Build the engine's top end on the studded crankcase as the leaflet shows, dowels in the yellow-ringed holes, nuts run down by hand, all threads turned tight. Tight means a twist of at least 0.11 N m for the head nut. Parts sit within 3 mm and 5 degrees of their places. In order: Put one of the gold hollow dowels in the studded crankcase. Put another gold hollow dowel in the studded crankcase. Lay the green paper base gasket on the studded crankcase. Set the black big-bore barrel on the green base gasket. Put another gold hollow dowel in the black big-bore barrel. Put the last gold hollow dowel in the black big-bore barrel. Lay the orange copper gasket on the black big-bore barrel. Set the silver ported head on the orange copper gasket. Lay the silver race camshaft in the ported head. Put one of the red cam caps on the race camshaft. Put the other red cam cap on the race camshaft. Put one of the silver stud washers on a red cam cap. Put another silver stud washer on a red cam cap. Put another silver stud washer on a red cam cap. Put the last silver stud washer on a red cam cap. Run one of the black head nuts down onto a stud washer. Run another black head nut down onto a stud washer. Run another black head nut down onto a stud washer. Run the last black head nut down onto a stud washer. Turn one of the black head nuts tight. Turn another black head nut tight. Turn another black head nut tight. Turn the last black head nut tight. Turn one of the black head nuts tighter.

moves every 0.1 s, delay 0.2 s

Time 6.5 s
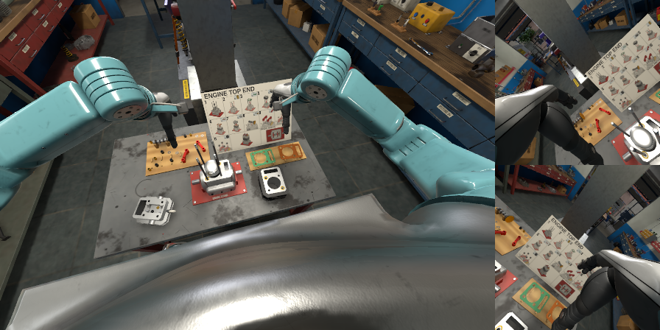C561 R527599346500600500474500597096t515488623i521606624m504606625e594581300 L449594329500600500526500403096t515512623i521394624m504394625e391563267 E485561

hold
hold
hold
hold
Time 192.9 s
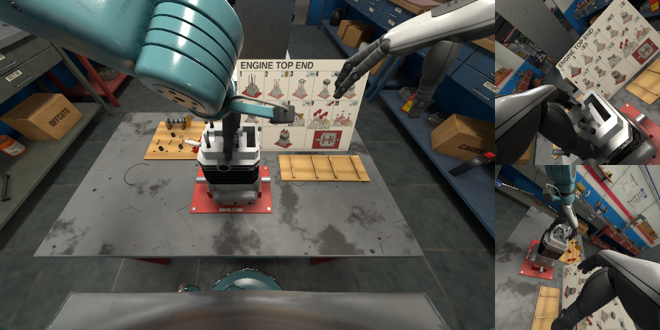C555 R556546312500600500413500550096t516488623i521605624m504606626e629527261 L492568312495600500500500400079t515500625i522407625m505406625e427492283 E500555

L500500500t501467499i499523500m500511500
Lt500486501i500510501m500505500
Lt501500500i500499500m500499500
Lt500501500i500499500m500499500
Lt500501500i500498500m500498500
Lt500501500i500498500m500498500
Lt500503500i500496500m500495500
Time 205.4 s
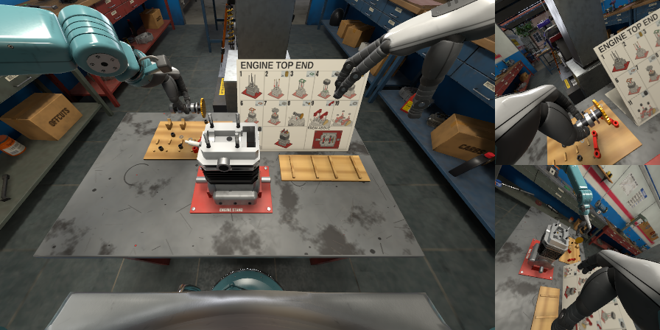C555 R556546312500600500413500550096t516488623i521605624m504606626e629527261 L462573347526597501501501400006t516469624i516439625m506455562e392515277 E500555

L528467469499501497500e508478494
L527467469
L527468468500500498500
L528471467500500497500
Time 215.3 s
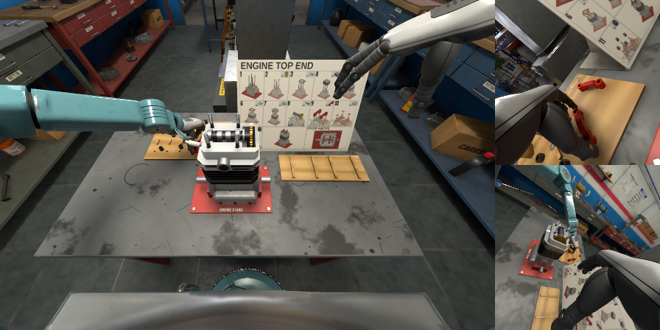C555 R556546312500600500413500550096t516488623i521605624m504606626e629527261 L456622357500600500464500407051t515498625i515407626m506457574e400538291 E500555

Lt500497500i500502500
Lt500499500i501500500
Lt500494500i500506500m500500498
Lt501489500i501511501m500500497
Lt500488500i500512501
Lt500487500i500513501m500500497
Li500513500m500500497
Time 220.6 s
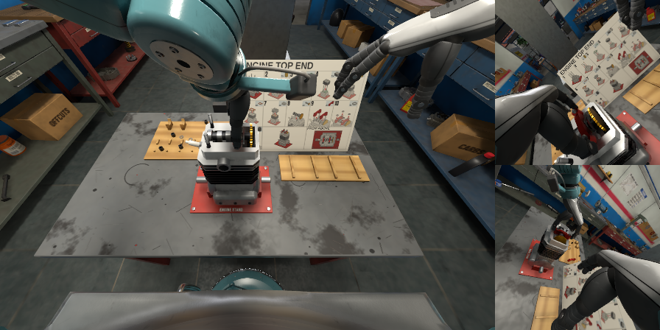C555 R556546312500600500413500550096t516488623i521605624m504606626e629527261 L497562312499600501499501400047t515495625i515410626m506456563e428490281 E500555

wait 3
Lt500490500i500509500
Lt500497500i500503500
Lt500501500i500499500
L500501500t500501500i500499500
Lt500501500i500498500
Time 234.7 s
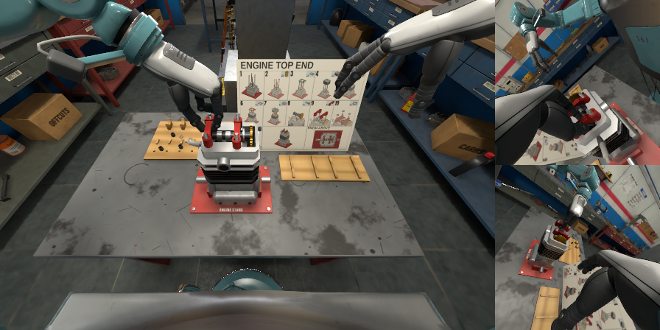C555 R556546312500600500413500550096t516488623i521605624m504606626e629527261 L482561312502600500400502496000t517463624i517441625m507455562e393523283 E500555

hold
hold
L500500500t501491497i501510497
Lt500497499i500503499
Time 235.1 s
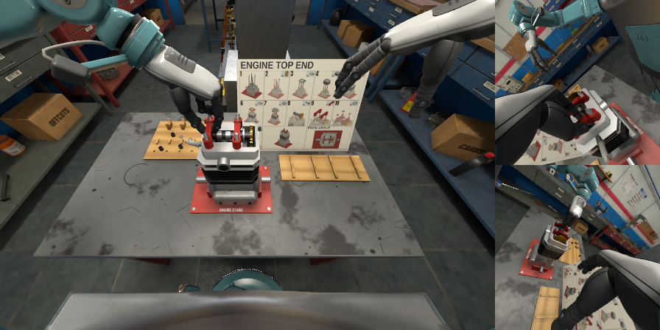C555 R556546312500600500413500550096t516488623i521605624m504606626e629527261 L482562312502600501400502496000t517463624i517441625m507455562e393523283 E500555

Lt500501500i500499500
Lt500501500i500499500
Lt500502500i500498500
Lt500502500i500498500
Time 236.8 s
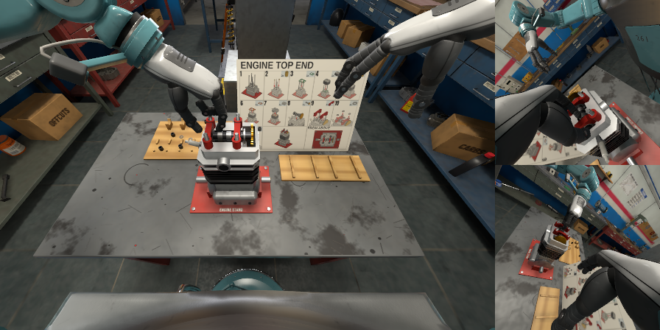C555 R556546312500600500413500550096t516488623i521605624m504606626e629527261 L482561312502600500400502496013t515472625i514430626m506456573e393523283 E500555

L500485500
hold
hold
hold
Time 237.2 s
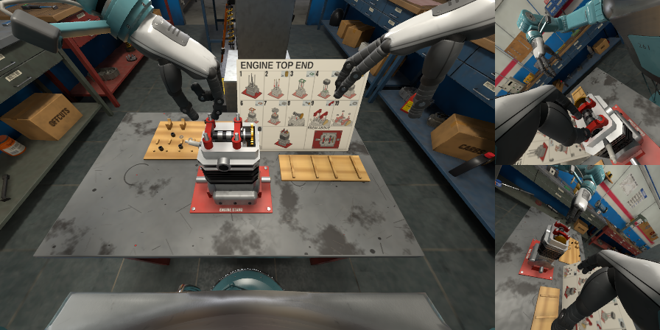C555 R556546312500600500413500550096t516488623i521605624m504606626e629527261 L482553312502600501400502496011t515472625i515435626m506456574e394520283 E500555

Lt500501500i500498500
Lt500509502i499488502
Lt500524502i499474502
Lt500534499i500465498m500501500
Lt500532497i501471496
hold
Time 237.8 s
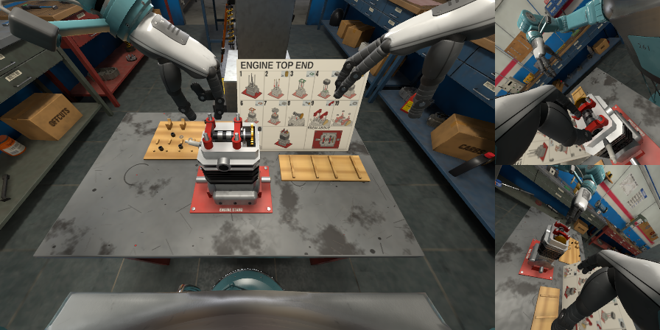C555 R556546312500600500413500550096t516488623i521605624m504606626e629527261 L482553312502600501400502496025t515480626i515423628m506456574e395520283 E500555

hold
hold
hold
hold
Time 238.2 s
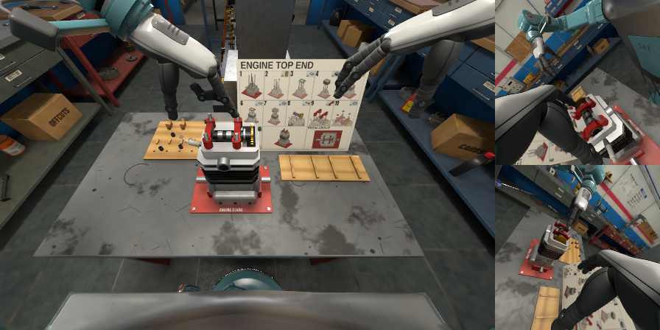C555 R556546312500600500413500550096t516488623i521605624m504606626e629527261 L482553312502600500400502496070t515511623i515395624m506457574e395520283 E500555

Lt500491501i499505501
Lt500485501i499511501
Lt500485499i500511501
Lt500488494i500513496
Lt500489487i500513489
Lt501489484i501514483
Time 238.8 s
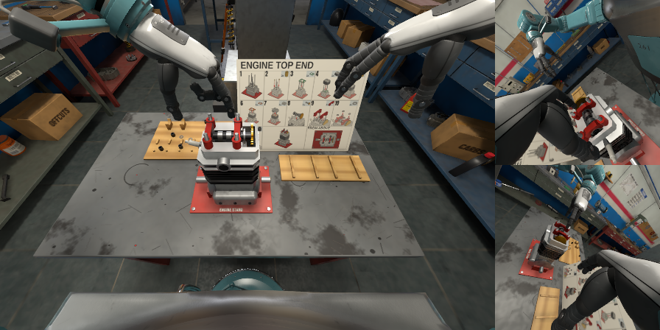C555 R556546312500600500413500550096t516488623i521605624m504606626e629527261 L482553312502600501400502496053t515499624i515405625m506457574e395520283 E500555

Lt501491487i501511486
Lt501489493i501510492
Lt501490497i501510498
Lt500498499i500501499
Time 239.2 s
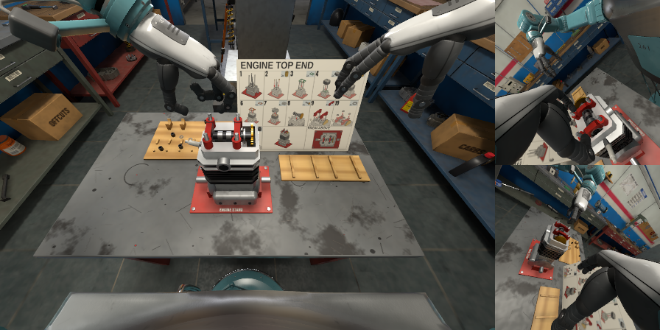C555 R556546312500600500413500550096t516488623i521605624m504606626e629527261 L482553312502600501400502496030t516485609i516422610m506457574e395520283 E500555

Lt500498499i500502499m500500499
Lt500501500i500503500m500500501
Lt500498500
Lt500496501m500500501
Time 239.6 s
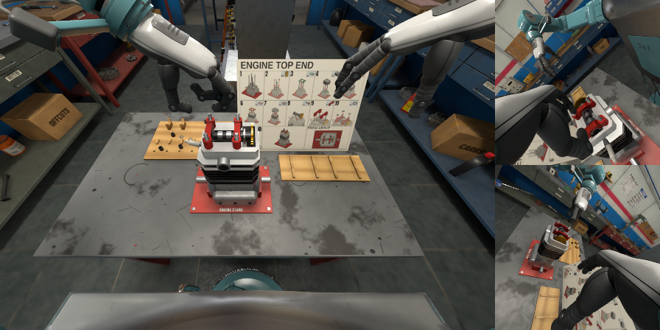C555 R556546312500600500413500550096t516488623i521605624m504606626e629527261 L482553312502600501400502496021t517478606i517428607m506457574e395520283 E500555

Lt500498500
Lt501496499i501503499m500500497
Lt501500500i500501500m500499500
Lt500499499i500503499m500500499
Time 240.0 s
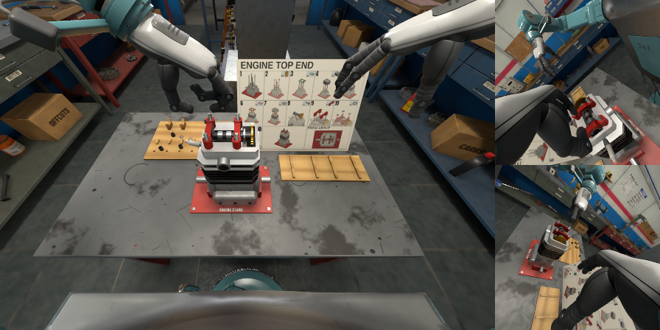C555 R556546312500600500413500550096t516488623i521605624m504606626e629527261 L482553312502600501400502496015t517475607i517432608m506457575e395520283 E500555

L497501505500496500500t500500501i500498501m500500501
L491504514500489500500m500500501
L486507520500483500500
L483509522500481500500
L483514523501481500500e491500491
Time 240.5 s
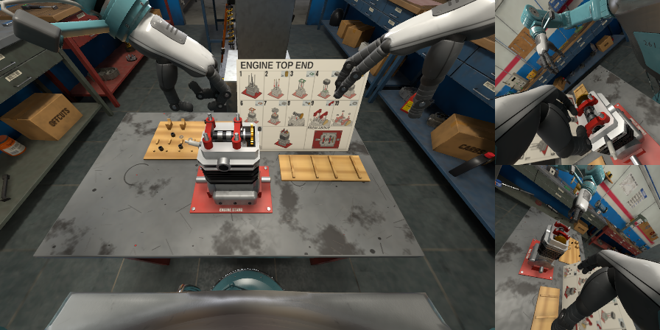C555 R556546312500600500413500550096t516488623i521605624m504606626e629527261 L479554316502600501401502486014t517474607i518433608m506457574e392520281 E500555

L484523523500481501500
L484530523500481501500
L484534523500481500500
L483535523501481500500
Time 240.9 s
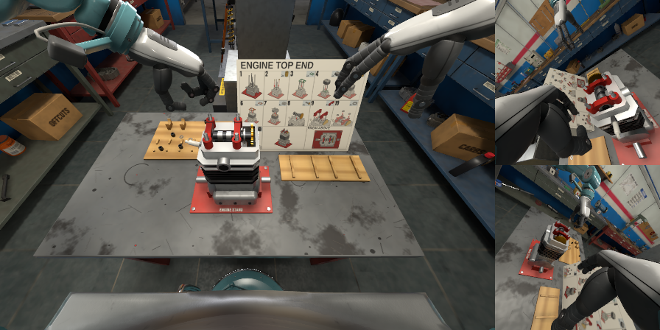C555 R556546312500600500413500550096t516488623i521605624m504606626e629527261 L472562326501600501409501458014t517474607i518432608m506456574e389522278 E500555

L483535523501481500500
L484534523500481500500e499507501
L484534523500481500500
L484534523500481501500
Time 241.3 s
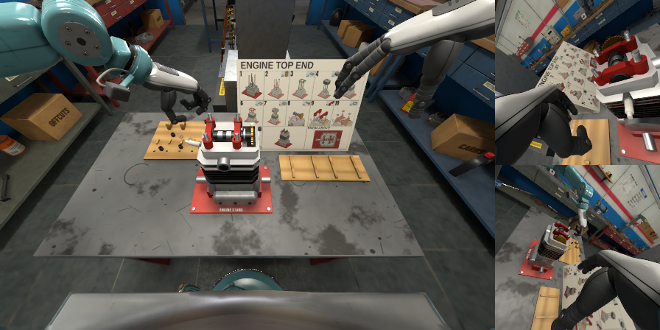C555 R556546312500600500413500550096t516488623i521605624m504606626e629527261 L465577336501600501425501434014t517474607i518432608m506456574e388527278 E500555

L483535523500481501500
L484534524501481500500
L484534524501481500500
L484534523500481500500
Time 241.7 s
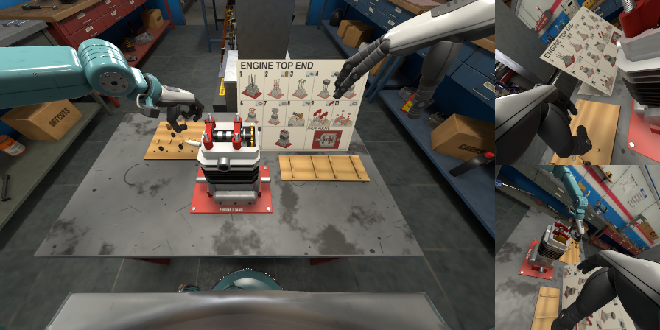C555 R556546312500600500413500550096t516488623i521605624m504606626e629527261 L458592346500600500447500415014t517474607i518432608m506456574e389532281 E500555

L484534523500481500500e510515511
L483534523501481501500e512513511
L484534524501481501500
L485532522500482500500
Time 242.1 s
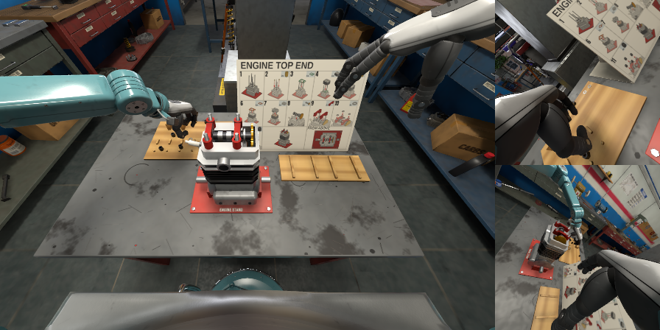C555 R556546312500600500413500550096t516488623i521605624m504606626e629527261 L451607356500600500473500404014t517474607i518432608m506456574e393538285 E500555

L486529519500484500500
L490520514501489500500
L496509506
hold
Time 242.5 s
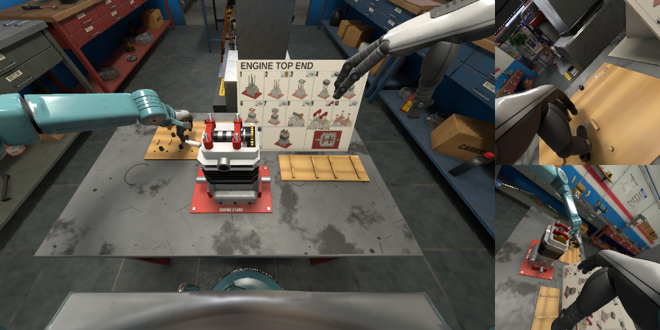C555 R556547312500600500413500550096t516488623i521605624m504606626e629527261 L445619364500600500496500400014t517474607i518432608m506456574e398545289 E500555

hold
hold
L500500500
hold
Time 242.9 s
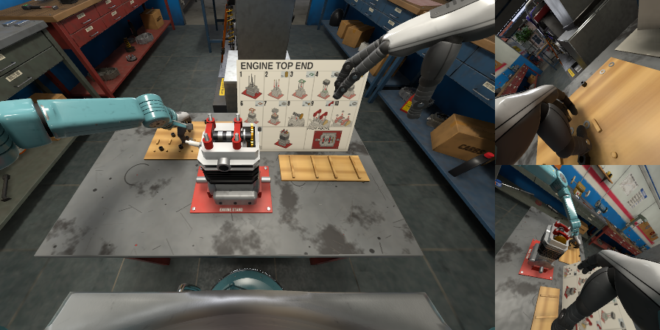C555 R556546312500600500413500550096t516488623i521605624m504606626e629527261 L444622366500600501499501400014t517474607i518432608m506456574e399547290 E500555

hold
L501507501499499500500
L501514501
L501515500
L500512500
L500507500
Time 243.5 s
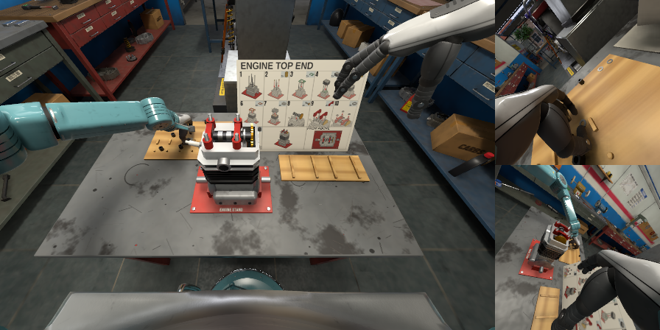C555 R556546312500600500413500550096t516488623i521605624m504606626e629527261 L444626366500600500500500400014t517474607i518432608m506456574e400548290 E500555

hold
Li499500500
hold
hold
hold
L500502500
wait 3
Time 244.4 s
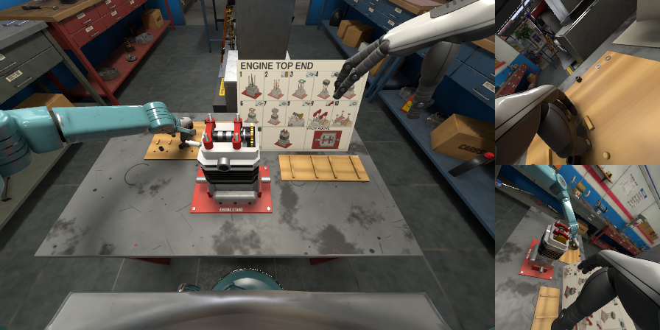C555 R556546312500600500413500550096t516488623i521605624m504606626e629527261 L444628366500600500500500400014t517474607i517433607m506456574e401550291 E500555

hold
Lt500495500i500504501
L500501500
Li500505501
Li500505500
Lt500499500i500505500
Lt500499500i500505500
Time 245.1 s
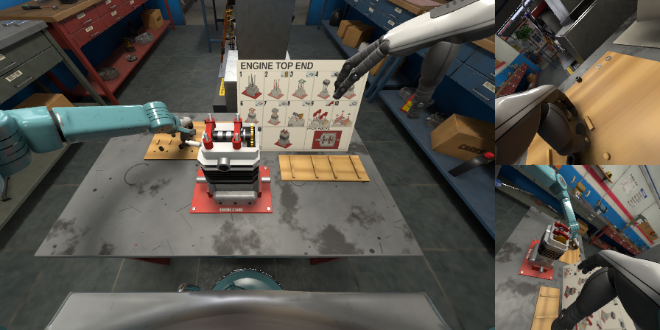C555 R556546312500600500413500550096t516488623i521605624m504606626e629527261 L444628366500600500500500400007t517469607i518437608m506456574e401550290 E500555

Lt500498500i500505500
Lt500497500i500505500
Lt500496500i500505500
Lt500499499i500501499m500500499
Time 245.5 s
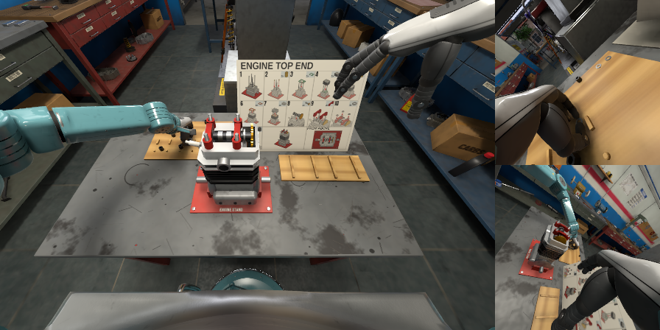C555 R556546312500600500413500550096t516488623i521605624m504606626e629527261 L444628366500600500500500400003t517468607i518442608m506456574e401550290 E500555

Lt501497497i501503497m500500497
hold
Lt501496498i501505498m500500497
L500500500m500500497
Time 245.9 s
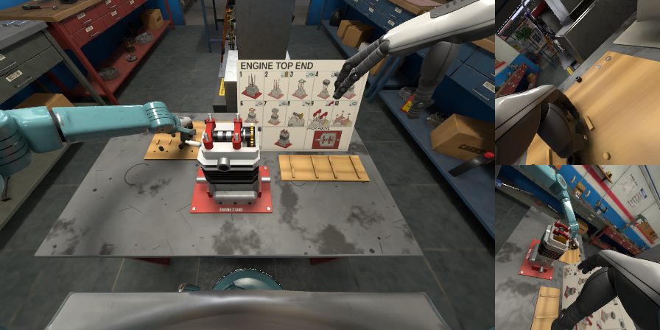C555 R556546312500600500413500550096t516488623i521605624m504606626e629527261 L444628366500600500500500400003t518467606i519442607m506456572e401550290 E500555

hold
Lm500500497
hold
Lm500500497
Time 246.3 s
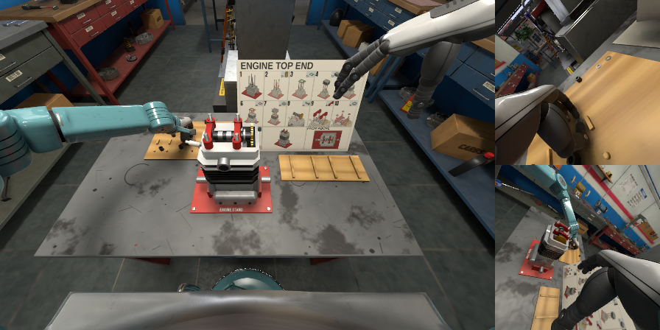C555 R556546312500600500413500550096t516488623i521605624m504606626e629527261 L444628366500600500500500400003t518467607i519442608m507456569e401550290 E500555

hold
L500498500m500500497
L500495500
L502488498500501500500
L506481494500504500500
L512474490500509500500
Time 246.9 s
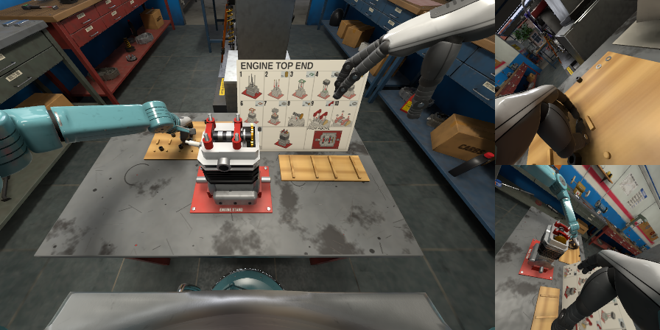C555 R556546312500600500413500550096t516488623i521605624m504606626e629527261 L444627366500600500500500400003t518467607i519442608m507456565e400550290 E500555

L518467485500514500500
L522462481500517500500e491477494
L524460479499518500500
L524460479499518500500
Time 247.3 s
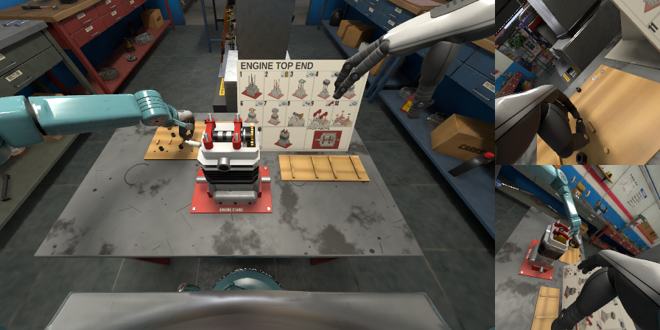C555 R556546312500600500413500550096t516488623i521605624m504606626e629527261 L449616362500600500488500401003t518467607i519442608m507456565e397544288 E500555

L525462479500518500500
L525464479500518500500
L524465479499519500500
L524465479499519500500e501482498
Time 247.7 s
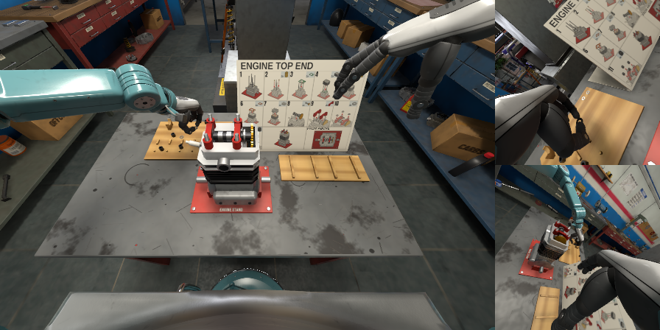C555 R556547312500600500413500550096t516488623i521605624m504606626e629527261 L459599353500600500462500408003t518467607i519442608m507456565e394535286 E500555

L524466479499518500500e504483500
L525466479499518500500e505486501
L525466479500518500500e506485501
L524466480500518499500
